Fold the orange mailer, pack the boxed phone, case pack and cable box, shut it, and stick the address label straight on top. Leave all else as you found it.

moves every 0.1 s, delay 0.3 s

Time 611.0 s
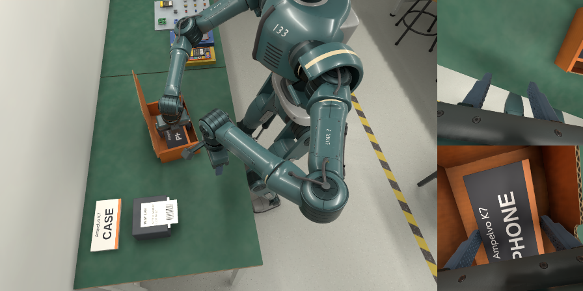C559 R456733403493598520595500532098e474663465 L498695347500600500469500595060e552629295

R501451506
R499453512
R497464521500497499500e492487523
R496476528500493498500
R495486529500488498500
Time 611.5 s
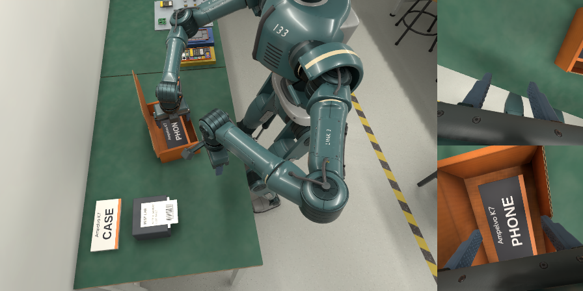C559 R457716405493598519595501532098e470657468 L498695347500600500469500595060e552629295

R495493527499484498462
R495496525499482498500
R494496525499482498500
R494496524499482497500
R495497524499482497500
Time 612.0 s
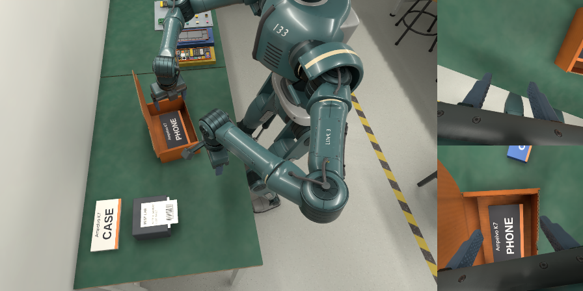C559 R454706419492598516587498550090e467652483 L498695347500600500469500595060e551629295

R495497525499482498500
R495496525499482498500
R495496525499482498500
R495496524499482498500
R495496524499482497500
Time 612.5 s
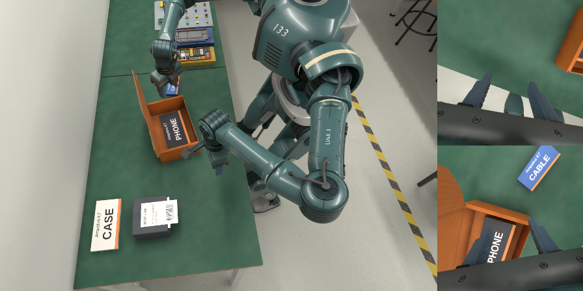C559 R452704433492599512564496577060e468649499 L498695347500600500469500595060e552629295

R495496524499482497500
R496496525499482498500
R496496525499482498500
R495496525499482498500
R495496524499482498500
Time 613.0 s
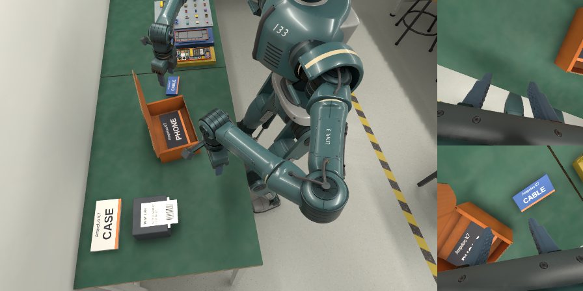C559 R449701446493600507535496594060e472645513 L498695347500600500469500595060e552629295

R495496524499482498500
R495496525499482497500
R496497525499482497500
R495497525499482498500
R495496525499482498500
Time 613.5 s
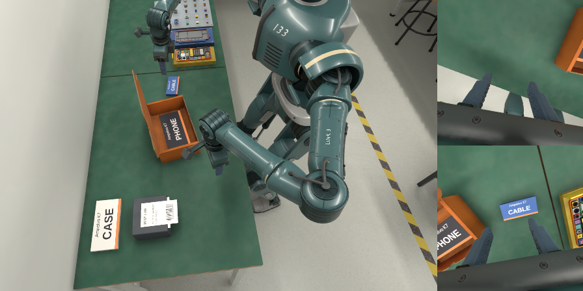C559 R447699460496600503501497600060e479642526 L498695347500600500469500595060e551629295

R496496523499484498500
R498497514499490499500
R499499505
hold
hold
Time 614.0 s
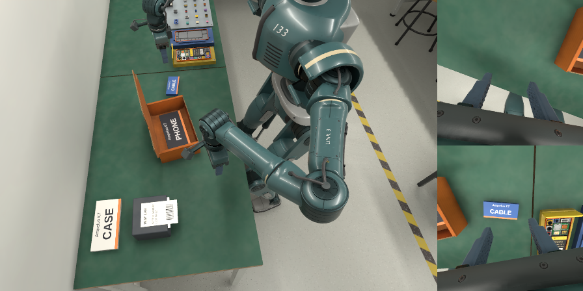C559 R445697473500600500470500595060e485640535 L498695347500600500469500595060e551629295

hold
B499502494
B497506485
B496510474
B495513463
B493517453
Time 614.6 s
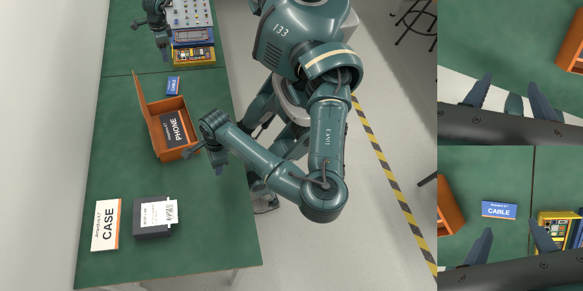C559 R445697474500600500469500595060e487639536 L497695347500600500469500595060e551629295

B492520445
B492523438
B491525431
B490527426
B490528423
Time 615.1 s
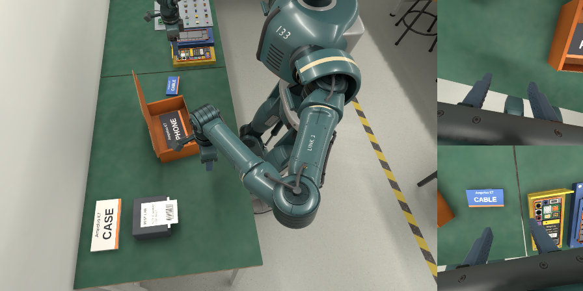C559 R458697485500600500484500599060e508639540 L490695352500600500484500599060e536629292

B490529422
B490529421
B490528422
B490527425
B491526431
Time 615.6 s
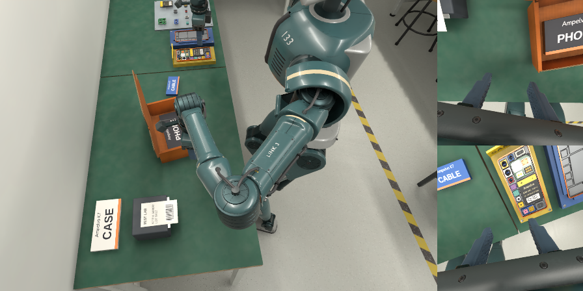C559 R485697499500600500512500599060e549639538 L480695362500600500512500599060e507629293

B492524437
B493520444
B493517451
B494514461
B496510472
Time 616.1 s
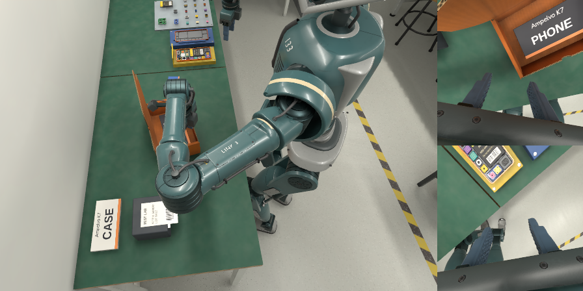C559 R514697506500600500538500592060e587639526 L472695375500600500538500592060e479629301

B498506483
B499502493
hold
hold
hold
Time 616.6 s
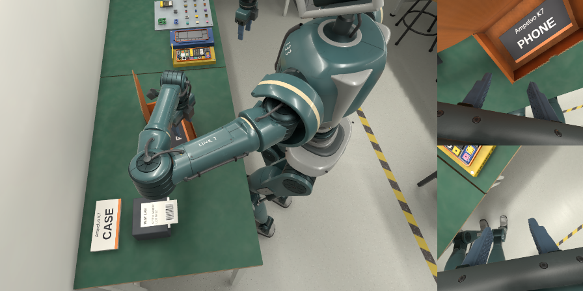C559 R529697506500600500550500586060e603639516 L470695382500600500550500586060e467629308

hold
L505506480
L510512460
L512513454500497500500
L511512459500494500500
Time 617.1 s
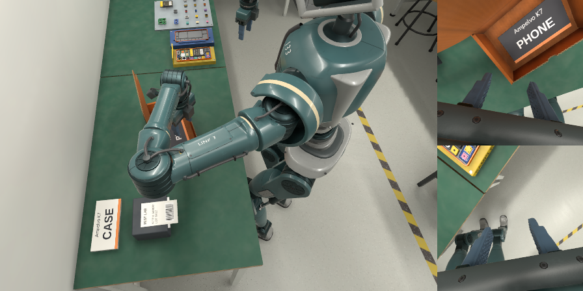C559 R529697506500600500550500586060e604639516 L470695382500600500550500586060e467629308

L509510466500488500500
L508508471500484500500
L507507473499482500500
L506508474499481500500
L505508474500481500500
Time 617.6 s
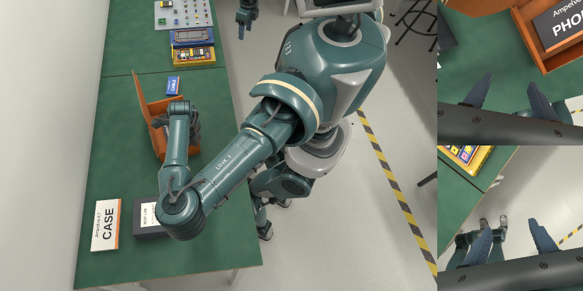C559 R529697506500600500550500586060e604639516 L476702360500600501539500592060e483632288

L504507473500482500540
L499507474500482499540
L493506475500481500540e524500489
L486505478500481500536e518501493
L480503481500482500500e510501497
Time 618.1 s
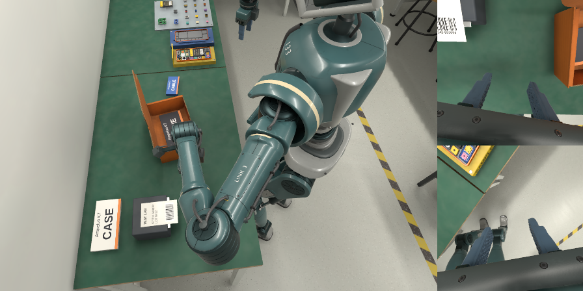C559 R529697506500600500550500586060e604639516 L478706345500600500505500600064e498631277

L476502485499482500500e503502500
L474502488499482500500
L473501489500482500500
L473500489500482500500
L474500490500481500500
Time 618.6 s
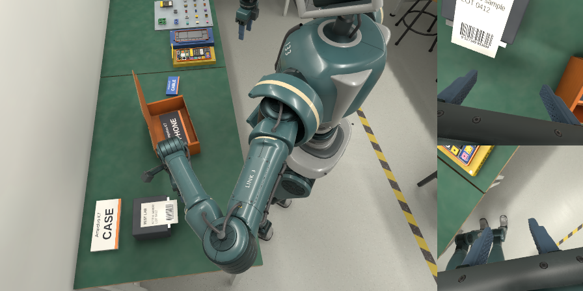C559 R529697506500600500550500586060e604640516 L469708335500600500470500595104e506631273

L474501490500481500500
L474501489499482501500
L474501489499482501500
L474501489500482500500
L473500489500482500500
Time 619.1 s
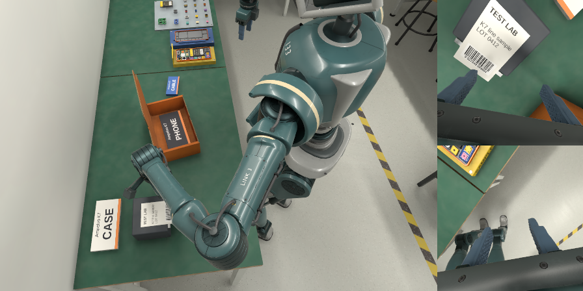C559 R529697506500600500550500586060e604640516 L454708329500600500439500579104e502632275

L473500489500482500500
L474501490500481500500
L474501490499481500500
L474501489499482501500
L473500489500482501500
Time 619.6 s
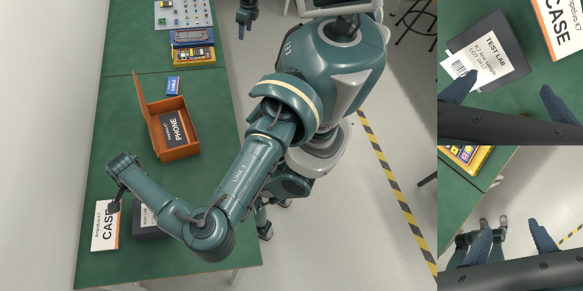C559 R529697506500600500550500586060e604639516 L440708323501600501416500553104e497632278

L473500489500482500500
L473500490500482500500
L474501490500482501500
L474501489499482501500
L474503489499482500500
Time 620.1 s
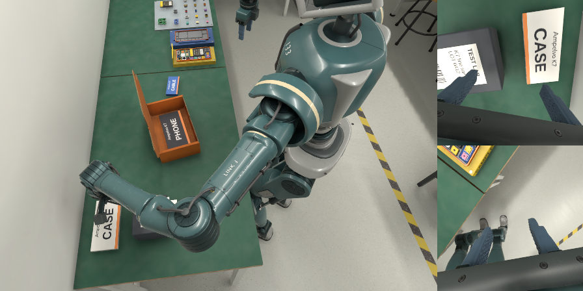C559 R529697506500600500550500586060e604639516 L425709318501600500402501521104e489632283

L473510489500486500500e480501518
L474515489500491500500e480500520
L483511493500495501500
hold
L500500499
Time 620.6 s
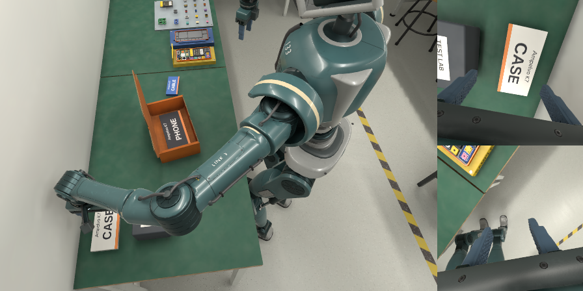C559 R529697506500600500550500586060e604639516 L411712312501600500400501491104e480632290

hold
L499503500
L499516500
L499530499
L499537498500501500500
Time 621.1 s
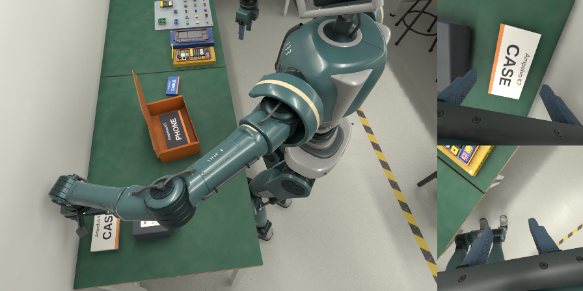C559 R529697506500600500550500586060e604639516 L408713311500600500401500488104e477633294

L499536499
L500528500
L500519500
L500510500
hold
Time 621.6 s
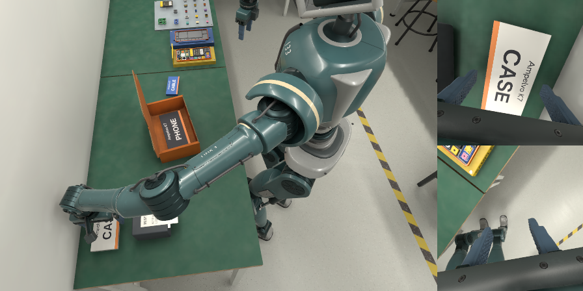C559 R529697506500600500550500586060e604639516 L407730310500600500401500489104e473638300

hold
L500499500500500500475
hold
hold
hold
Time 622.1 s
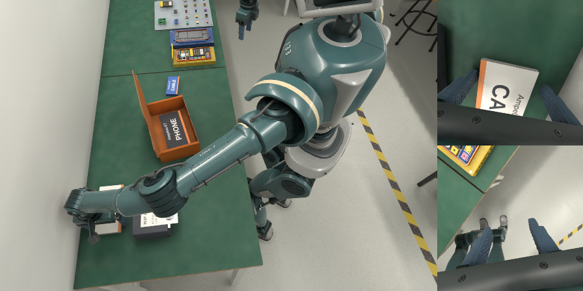C559 R529697506500600500550500586060e604639516 L407733310500600501401500489104e472640302

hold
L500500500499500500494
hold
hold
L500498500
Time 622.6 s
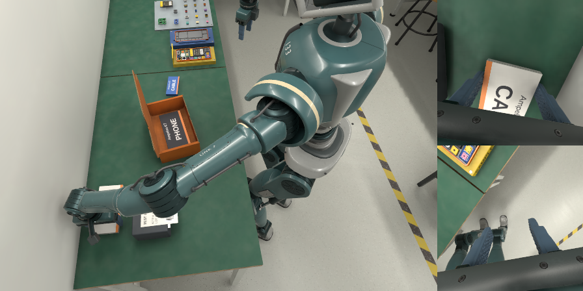C559 R529697506500600500550500586060e604639516 L407733310500600500401500489082e472640302

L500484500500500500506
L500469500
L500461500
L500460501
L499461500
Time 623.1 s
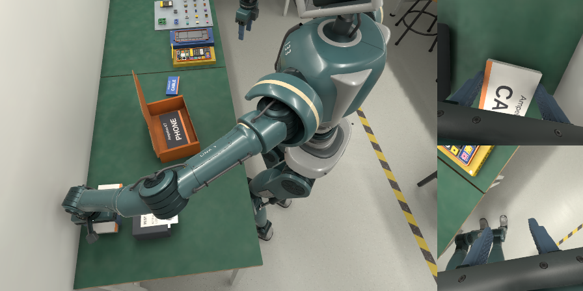C559 R529697506500600500550500586060e604639516 L407729310500600500401500489082e472639301

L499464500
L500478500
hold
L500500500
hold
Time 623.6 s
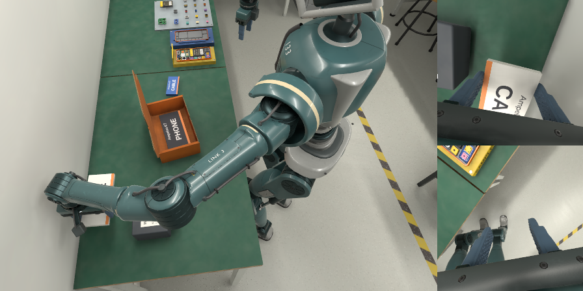C559 R529697506500600500550500586060e604639516 L407708310500600500401500489082e477632294

L501500503
L506499521
L512498541
L515497550
L515496551e493496507
L515497551e490495509
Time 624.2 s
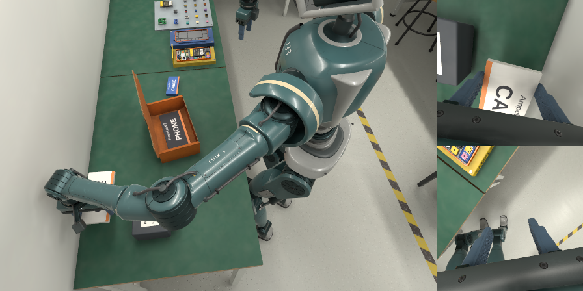C559 R529697506500600500550500586060e604639516 L408708314500600500401500489082e478632293

L515497550
L515497550
L514497547
L509499529
hold
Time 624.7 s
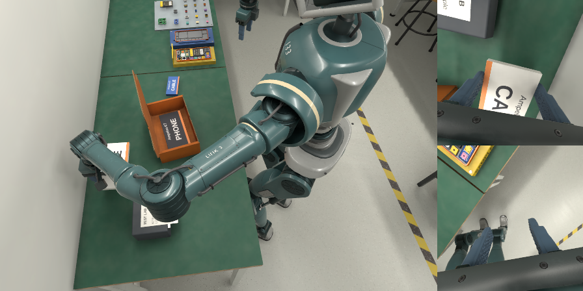C559 R529697506500600500550500586060e604639516 L416706341500600499401500489082e474631297

L500500500
L500500499501500500500
hold
B501498506
B502494515
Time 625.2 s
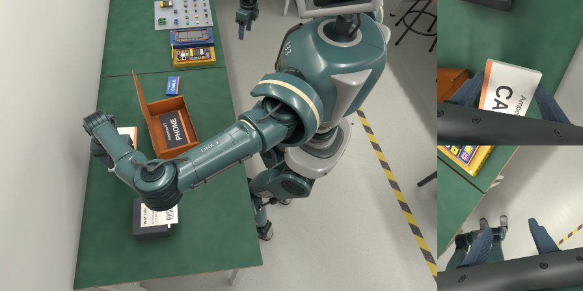C559 R529697506500600500550500586060e604639516 L420705354500600500401500489082e471630302

B504490526
B506487536
B508484546
B509480555
B510478562
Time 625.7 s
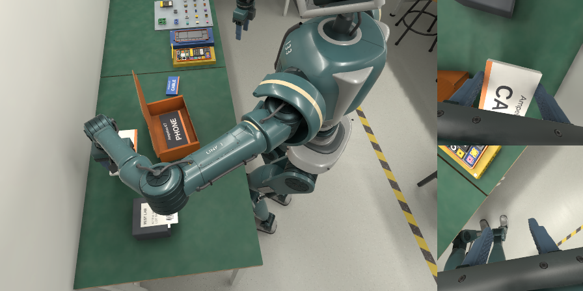C559 R525697506500600500547500588060e599639520 L422705350500600500401500485082e475630300

B512476569
B513474573
B513473577
B513472579
B514472580
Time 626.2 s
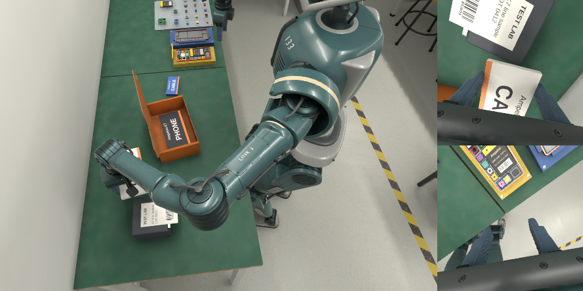C559 R502697504500600500527500596060e571639533 L435705329500600500407500464082e497630291

B514472578
B513473575
B512475571
B511477566
B510479559
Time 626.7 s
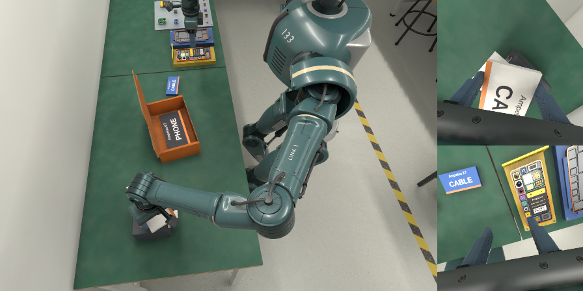C559 R471697493500600500497500600060e529639541 L459705306500600500421500438082e529630289

B509482551
B507485542
B505489532
B503492522
B502496511
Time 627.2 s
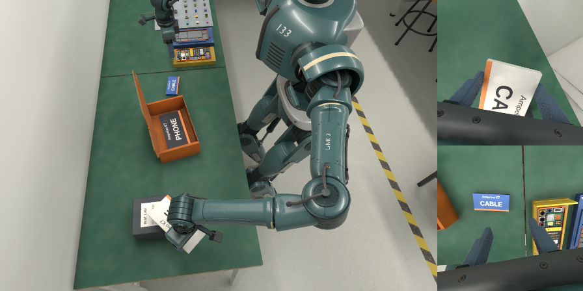C559 R450697478500600500474500596060e494639538 L482705294500600500438500421082e555630293

hold
hold
hold
hold
hold
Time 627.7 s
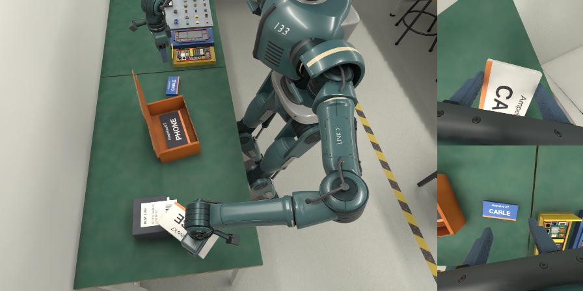C559 R444697472500600500467500594060e484639536 L489705291500600500444500417082e562630296

R503506497500506500500 L495500522500505500500
R505511494500512500500 L490500544500511500500
R504511494500516500500 L488500553500514500500
R502506496500518500500 L488500552501514500500
R502504497500518500500 L488500551501513500500
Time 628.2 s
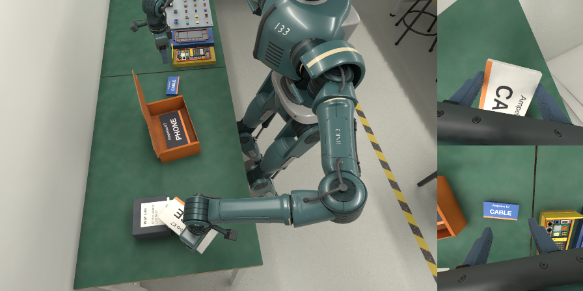C559 R445699472500600500473500596060e484640535 L488706297500600500440500420082e561630296

R502504497500518500510 L488499552500513500500e473497506
R502505498500519499500 L488499552500514500500e470497507
R502505498500519499500 L487499552500514500500e469498510
R501504498500518500500 L488501552501514500500e467500513
R501503498500518500500 L487500551501514500500
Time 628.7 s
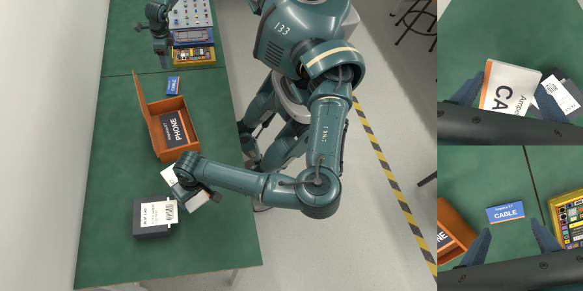C559 R446702469500600500506500600069e484642534 L481705326500600500421500438082e550630298

R502504498500518500500 L486500551501514500500
R502505498500519500500 L485500551500513500500
R502505498500519500500 L483501550500510500500
R501504498500518500500 L481502549501506501500
R501504498500518500500 L480502549e464502533
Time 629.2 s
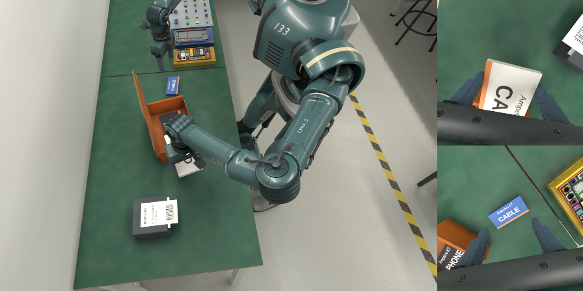C559 R447704468500600500540500592070e483643534 L474706354500600500408500461082e531630306

R502505498500519500500 L479503549
R502505498500519499500 L478507548500500500500
R502505497500518499500 L480514543
R501504497500518500500 L487528526
R501504498500518500500 L496541509
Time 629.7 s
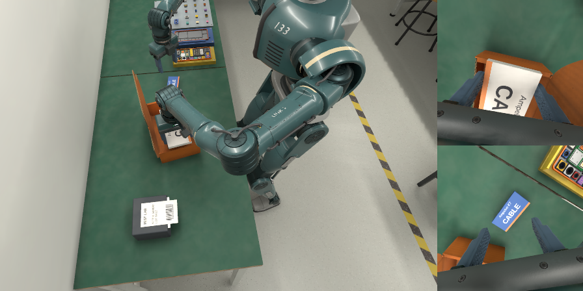C559 R448707467500600500569500572070e483645533 L464707381500600500405500468082e512632323

R501504498500518500500 L500540499
R501505498500519500500 L500529499500500501511
R501505499500519500500 L500515499
R502505499500518500500
R502505499500518500500
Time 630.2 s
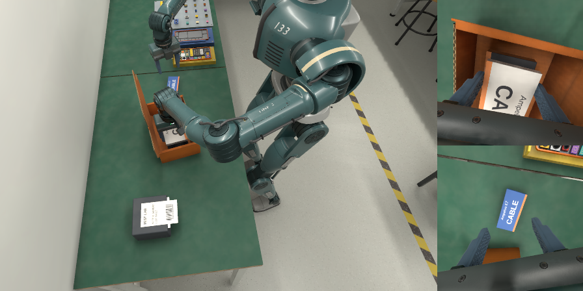C559 R448710466500600500590500544070e483647532 L459724390500600500405500468083e504642336

R501505499500518500500 L500497500500500500460
R500506499500518500500 L501479499500500500460
R500508499500516500500 L503460498502500500460
R501505499500510500500 L505457495508500502460
L506465492514500505463
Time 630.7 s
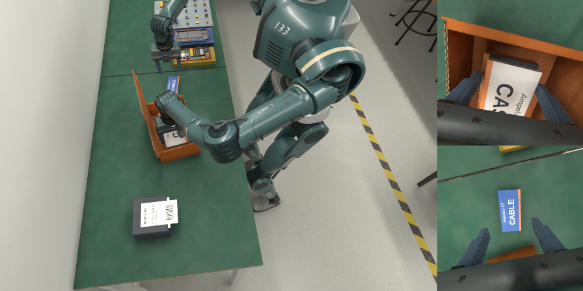C559 R449712466500600500599500510070e483649532 L459725390500600500405500468085e504644336

L508472485517500506500
R500500500 L510477480518500506500
L511483476518500506500
L512486474518500505500
L512487473518500505500
